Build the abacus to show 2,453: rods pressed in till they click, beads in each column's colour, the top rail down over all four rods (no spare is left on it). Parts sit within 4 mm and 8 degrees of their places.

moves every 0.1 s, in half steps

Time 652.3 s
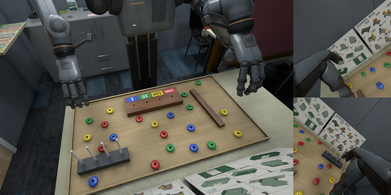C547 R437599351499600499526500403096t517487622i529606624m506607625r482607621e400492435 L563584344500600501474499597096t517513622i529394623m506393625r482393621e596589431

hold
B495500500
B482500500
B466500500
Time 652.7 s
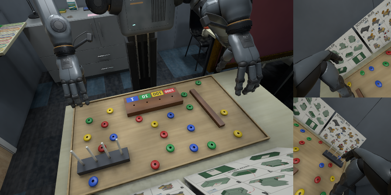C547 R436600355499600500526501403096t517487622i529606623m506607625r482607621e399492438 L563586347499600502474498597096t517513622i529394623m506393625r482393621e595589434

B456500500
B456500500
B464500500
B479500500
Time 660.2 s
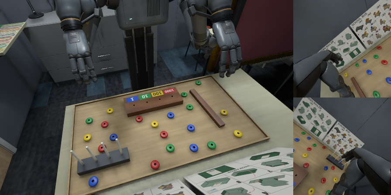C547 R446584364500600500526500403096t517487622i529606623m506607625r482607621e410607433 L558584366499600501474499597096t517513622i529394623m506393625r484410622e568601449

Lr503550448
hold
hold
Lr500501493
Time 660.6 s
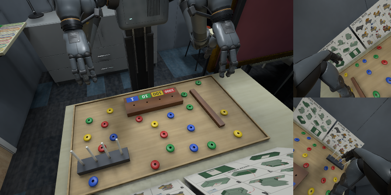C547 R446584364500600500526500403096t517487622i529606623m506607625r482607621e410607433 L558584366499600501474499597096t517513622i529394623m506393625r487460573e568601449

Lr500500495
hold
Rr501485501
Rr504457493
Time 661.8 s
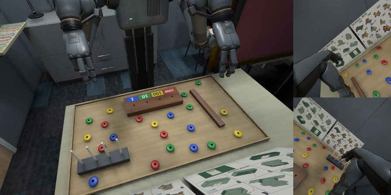C547 R445584363500600500525500403096t517489622i529603624m506605625r487541568e409606432 L558584366499600501474499597096t517513622i529394623m506393625r487460567e568601449

R487502435502510500500t500510501i499486501m500488500r500500499e455456474
R481506409502514500500t500511500i499488500m500488500e447438464
R476510389502518500500t500510500i499488500m500488500e469442457
R473516382502520500500t500511500i499489500m500488500e500456451
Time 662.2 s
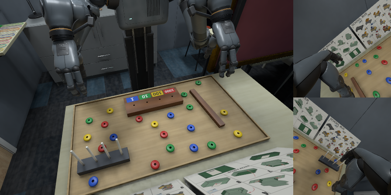C547 R441585344499600502515503401069t517503624i527587625m506589625r487541567e400595424 L557584366499600501474499597096t517513622i529394623m506393625r487460567e568601449

R476524381502520500500t500513500i499488500m500488500
R477534383500518500500t500511500i499488500m500488500
R478550389500518500500t500510500i499488500m500488500
R477566400500516500500t500510500i499494500m500489500
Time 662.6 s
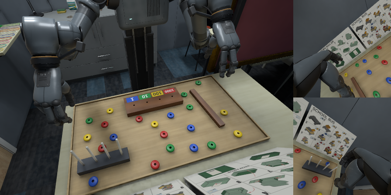C547 R437591322499600505503505400045t517514624i526575625m506576625r487541567e406588414 L558584366499600501474499597096t517513622i529394623m506393625r487460567e568601449

R483584420500512502500t500509500i500495500m500495500
R490600442498510501500t500500499
R494588468t501509498i499492498m500494498r500500498
R499562487t500503500i500499500m500498500r500499500
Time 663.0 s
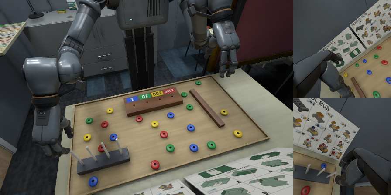C547 R433610306499600506494506400031t517522623i525568625m506569625r487541567e411588411 L558585366499600501474499597096t517513622i529394623m506393625r487460567e568601449

R500534498t500507499i500496499m500497499r500500499
Rt499498501i500503501m500502501r500500501
Rt499499500
R502500500
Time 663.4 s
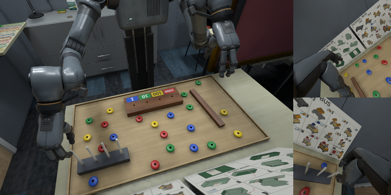C547 R433616305499600505494505400025t517526623i525567625m506567624r487540566e412590412 L558584366499600501474499597096t517513622i529394623m506393625r487460567e568601449

hold
hold
R500516500t500504501i500495500m500495500
R500536500i499494500
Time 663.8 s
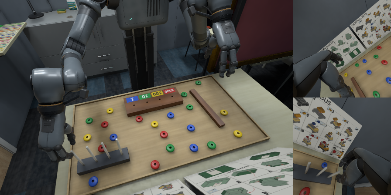C547 R433618305499600505494505400022t517527624i525565625m506565625r487540566e412590412 L558584366499600501474499597096t517513622i529394623m506393625r487460567e568601449

R500560500t500505500m500495500
R498576500t500506500i499494500m500495500
R498580500t500506500i499494500m500495500
R500574500500502500500i499494500m500495500
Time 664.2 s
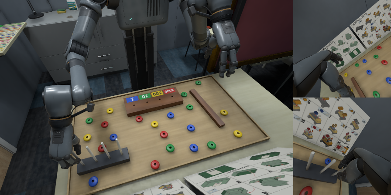C547 R433634305499600505494505400009t517533624i524558625m506559625r487540566e414594414 L557584366499600501474499597096t517513622i529394623m506393625r487460567e568601449

R500560502t500505500i499493500m500495500
R500544502t500506500i499494500m500495500
R500528500t500506500m500495500
R500514500m500498500
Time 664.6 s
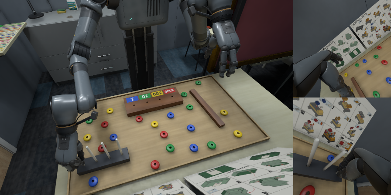C547 R433643305499600505493505400000t517537625i524552625m506554625r487540566e416596415 L558584366499600501474499597096t517513622i529394623m506393625r487460567e568601449

R500506500t501504498i500496499m500499499
R500504500t501507497i500496498m500498498r500500497
R500488500
R500466502t501509498i500495498m500496499r500500497
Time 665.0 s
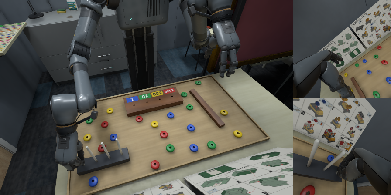C547 R433641305499600505493505400000t517538624i524551625m506554624r487540564e415596415 L558585366499600501474499597096t517513622i529394623m506393625r487460567e568601449

R499442514500496500500t500507498r500500497
R498432534500492500500i500496499r500500497e463496518
R509442562500488500500t500506498e454508538
R526458587500484500500t501507498r500501498
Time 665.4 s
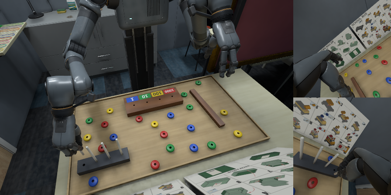C547 R434629315499600504500504400000t517538624i524550625m506554625r487540561e408596420 L558584366499600501474499597096t517513622i529394623m506393625r487460567e568601449

R546476598502480500500t501508498
R562486598502478500500i500496499
R576496593502478499500r500501499
R583500588502478499500
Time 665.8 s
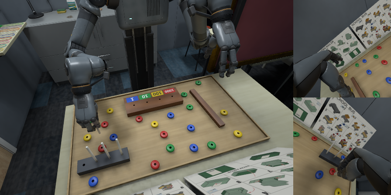C547 R446626333498600504514504401000t517539624i524550625m506554625r487542560e403603432 L557584366499600501474499597096t517513622i529394623m506393625r487460567e568601449

R586502585502478500500m500496498
R589502582502478500500
R592502578502478499500
R595502575500478498500
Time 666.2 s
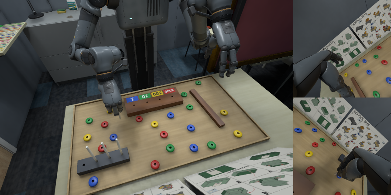C547 R465626351497600504530505405000t517539624i524549624m506554625r487542559e405607438 L557584366499600501474499597096t517513622i529394623m506393625r487460567e568601449

R595502573500478498500
R596502571502478499500
R596504569502478500500
R597504567500478500500
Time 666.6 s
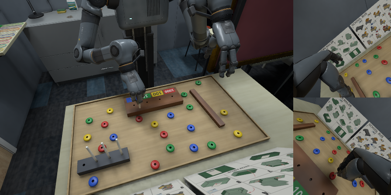C547 R489627369496600504547505412000t517539624i524549624m506554625r487542559e410610438 L558584366499600501474499597096t517513622i529394623m506393625r487460567e568601449

R599504566500478498500t500508497i500499499
R599506566500478498500
R597508565500478498500e543508484
R598510563500478498500
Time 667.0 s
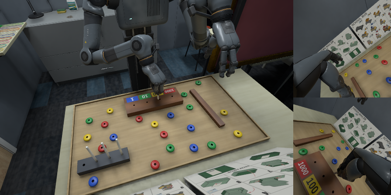C547 R508629381497600503560505420000t516538624i523547624m506554625r487542559e420613436 L558584366500600501474499597096t517513622i529394623m506393625r487460567e568601449

R594514560500480500500
R587518555500482500500
R562520540502486499500
R535520523500492498500
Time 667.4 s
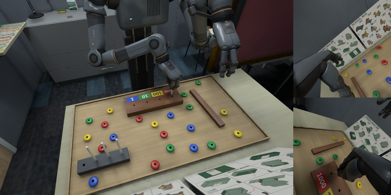C547 R527633393496600503570505429000t516539624i523546623m506554625r487542559e430614434 L558584366499600501474499597096t517513622i529394623m506393625r487460567e568601449

R514514510500496498500
hold
hold
R500498500
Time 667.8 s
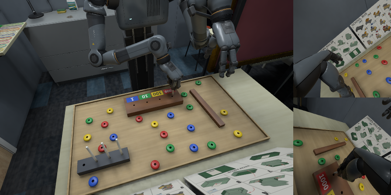C547 R528634394496600503571505430000t516539624i523546623m506554625r487542559e431614434 L558584366499600501474499597096t517513622i529394623m506393625r487460567e568601449

hold
hold
R496506501
R494512501
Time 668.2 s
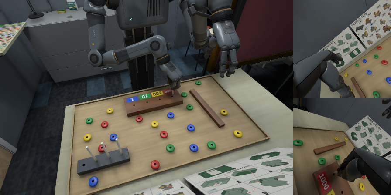C547 R527635394496600503571505430000t516539624i523546623m506554625r487542559e431614434 L558584366499600501474499597096t517513622i529394623m506393625r487460567e568601449

R496514499
R499512498
R499512496i500502501m500495498
R501512494
